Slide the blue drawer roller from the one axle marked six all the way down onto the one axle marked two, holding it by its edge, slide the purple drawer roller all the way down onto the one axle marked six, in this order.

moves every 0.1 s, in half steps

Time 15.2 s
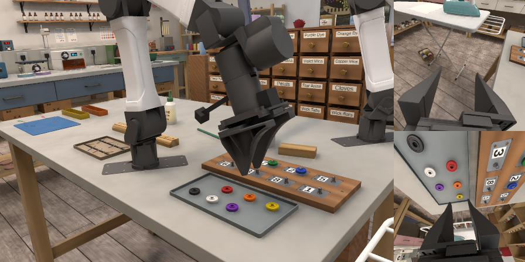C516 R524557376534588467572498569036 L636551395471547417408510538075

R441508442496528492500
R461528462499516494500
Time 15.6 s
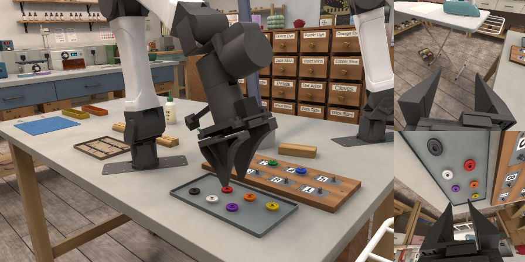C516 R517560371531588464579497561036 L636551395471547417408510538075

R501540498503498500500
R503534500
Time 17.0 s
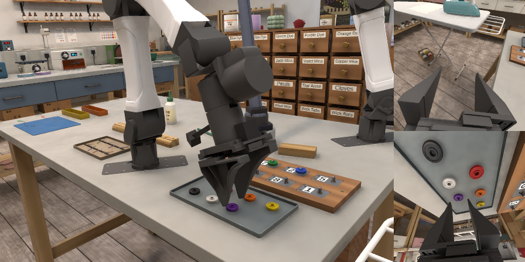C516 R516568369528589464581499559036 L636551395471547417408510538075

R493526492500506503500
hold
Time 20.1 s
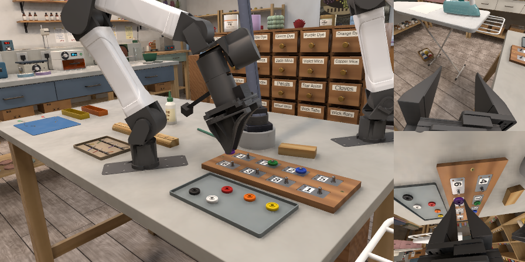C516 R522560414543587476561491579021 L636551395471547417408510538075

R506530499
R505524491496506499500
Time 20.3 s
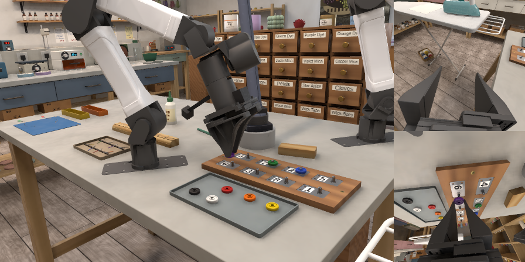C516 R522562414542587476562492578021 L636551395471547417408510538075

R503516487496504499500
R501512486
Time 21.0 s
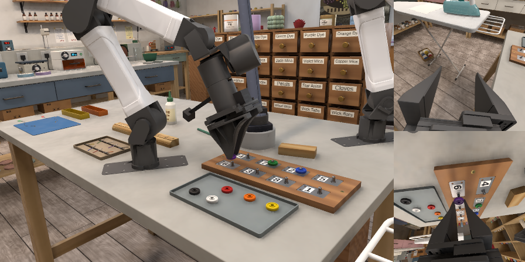C516 R522563413543587475563491577021 L636551395471547417408510538075

R508512499499494502500
R509512502502492501500
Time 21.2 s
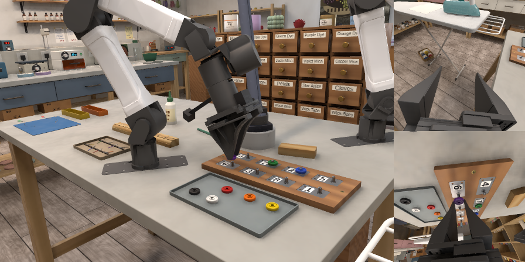C516 R523563413543587475562492578021 L636551395471547417408510538075

R506512499500494503500
R501510496498496503500
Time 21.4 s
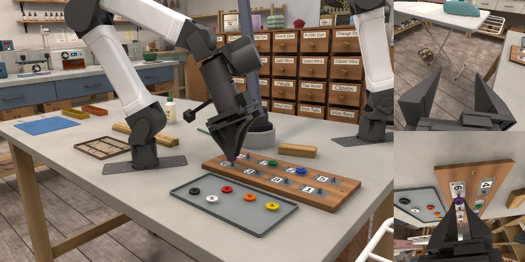C516 R523564413542587475561492579021 L636551395471547417408510538075

hold
R498506496499500502500
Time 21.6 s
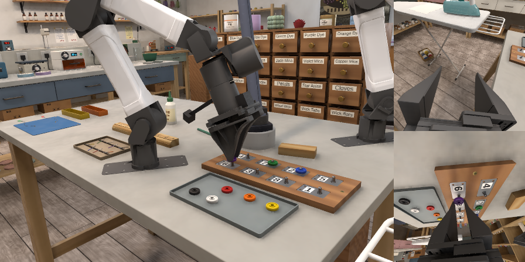C516 R523564413542587476561493579021 L636551395471547417408510538075

hold
hold
R505502504502500497500
R509500507505498496500
R508502503502498497500
R506502499500500497500
R502502497498500499500
R501502496
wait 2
R505502496
R510500497498500496500
hold
R507500498
R504500498500500497500
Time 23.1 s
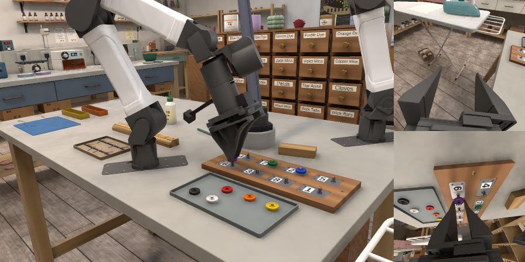C516 R523564413543587476561492579021 L636551395471547417408510538075

R502502497
R500502497500500500500
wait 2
R498506499500500503500
R496510499501500506500
R493514499499500507500
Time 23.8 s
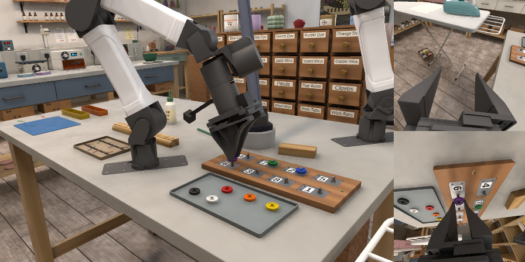C516 R523564413542587476561492579021 L636551395471547417408510538075

R488516499500502510500
R485516503503500512500
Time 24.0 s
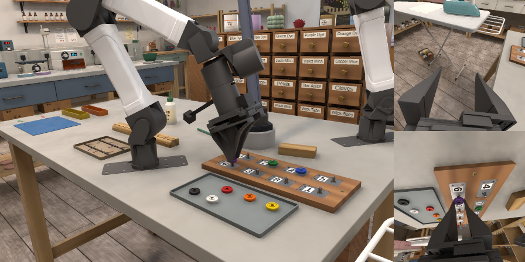C516 R523565413541588476561493579021 L636551395471547417408510538075

R481516508505498514500
R484514501501500511500
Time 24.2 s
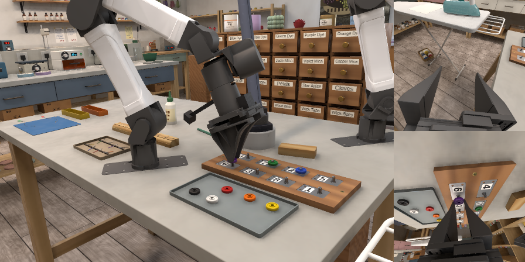C516 R523565413541588477561493579021 L636551395471547417408510538075

R491508493497502508500
R493504489495502504500
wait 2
R495510496498502503500
R496516502500500503500
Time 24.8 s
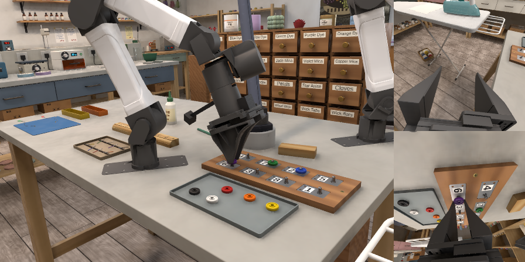C516 R523566413540588476561494579021 L636551395471547417408510538075

R496520502
R494524501
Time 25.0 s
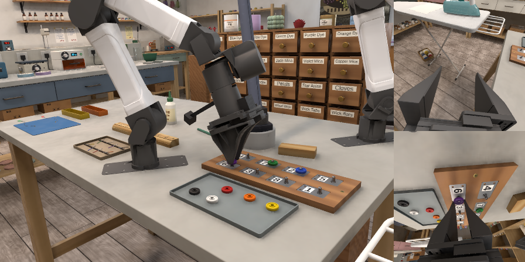C516 R523566413540589476561494579021 L636551395471547417408510538075

R492526501501500506500
R492524501
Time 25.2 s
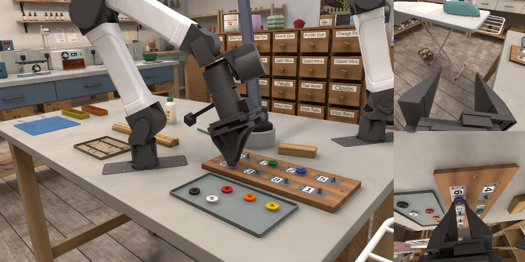C516 R523567413540589476561494579021 L636551395471547417408510538075

hold
R490518500
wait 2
R494514501499500504510
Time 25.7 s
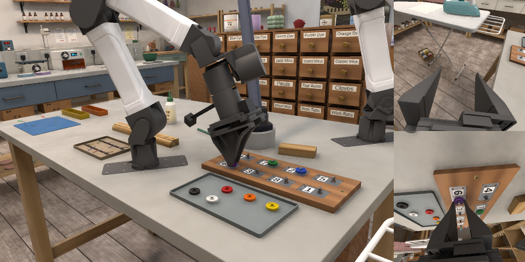C516 R523567413540589476561494579021 L636551395471547417408510538075

R494510501500500503515
R489510501501500506500
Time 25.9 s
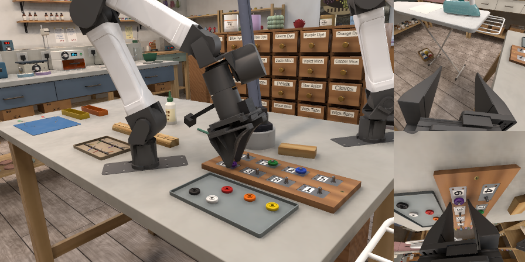C516 R523568413539589477561494579036 L636551395471547417408510538075

R483506502501500508500
R479488507
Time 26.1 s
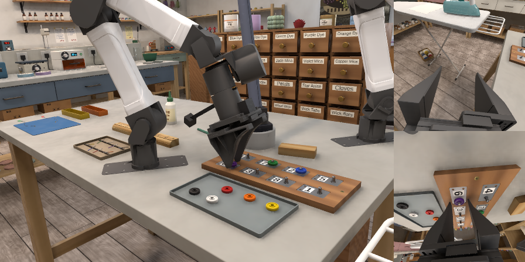C516 R523568413539589477561494579036 L636551395471547417408510538075

R476466512502500507500
R475442509499500504500
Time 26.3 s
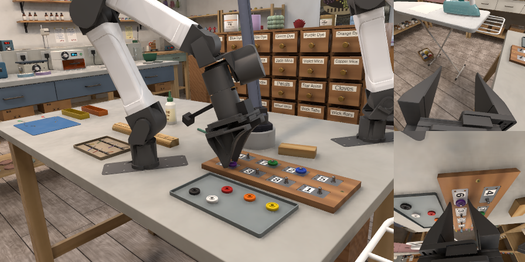C516 R521567414537590477561495579036 L636551395471547417408510538075

R479420504497502500510
R487404497
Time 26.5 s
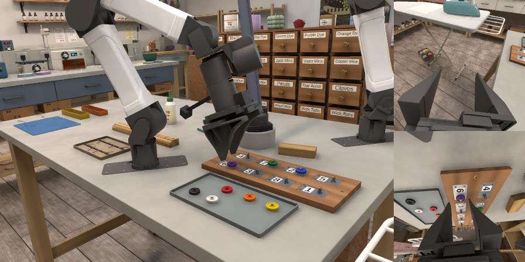C516 R521562414538589477561494579046 L636551395471547417408510538075

R490404490496502499513
R492414494499500504500
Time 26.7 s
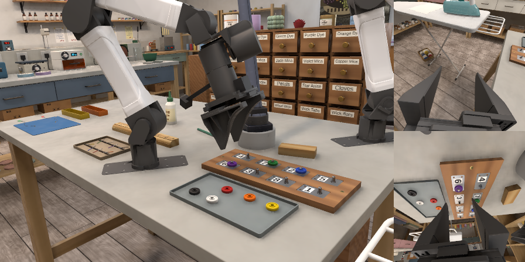C516 R522555414540588477561493579053 L636551395471547417408510538075

R496428499502500507505
R496440502502498507500
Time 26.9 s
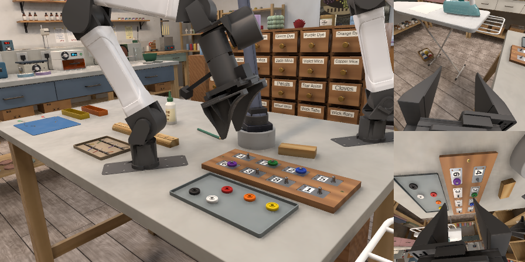C516 R522549413541588476561493579058 L636551395471547417408510538075

R495452504502498507500
R493466502
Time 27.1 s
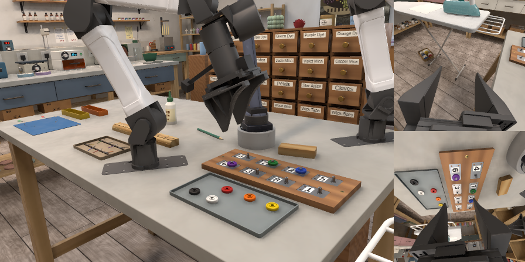C516 R523546413541588477561493579058 L636551395471547417408510538075

R493474502502500504500
R495480504
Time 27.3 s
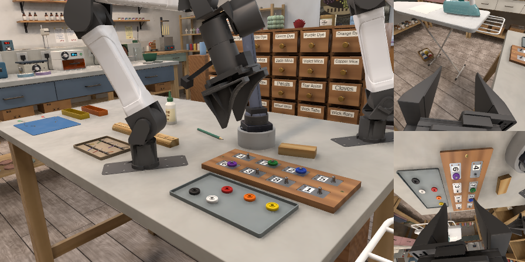C516 R522544413540589477561493579058 L636551395471547417408510538075

R498486503502500501503
hold
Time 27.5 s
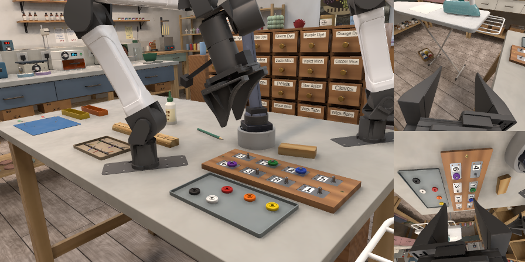C516 R522544413540589477561494579061 L636551395471547417408510538075

R500490503502500501500
hold
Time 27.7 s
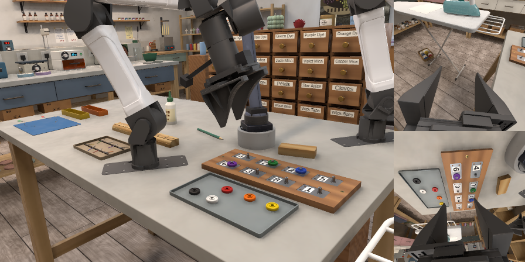C516 R522544413540589477561494579061 L636551395471547417408510538075

hold
hold
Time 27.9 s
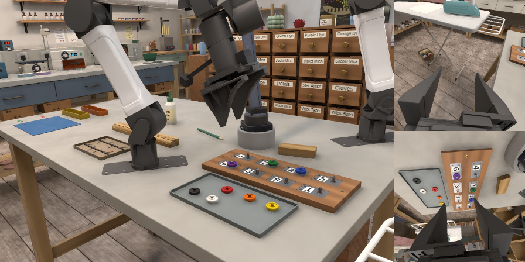C516 R522544413540589477561494579061 L636551395471547417408510538075

hold
hold
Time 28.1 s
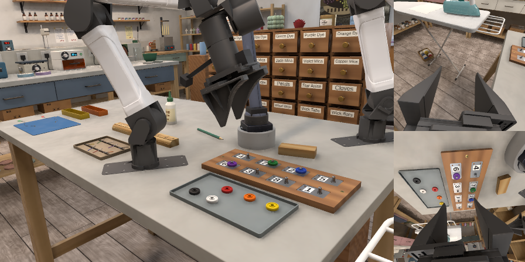C516 R522544413540589477561494579061 L636551395471547417408510538075

hold
hold
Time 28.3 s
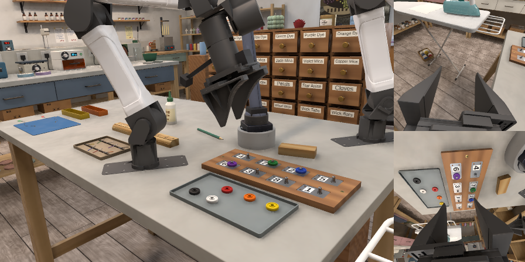C516 R522544413540589477561494579061 L636551395471547417408510538075

hold
hold
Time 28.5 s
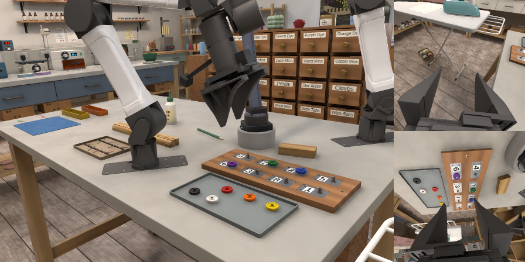C516 R522544413540589477561494579061 L636551395471547417408510538075

done
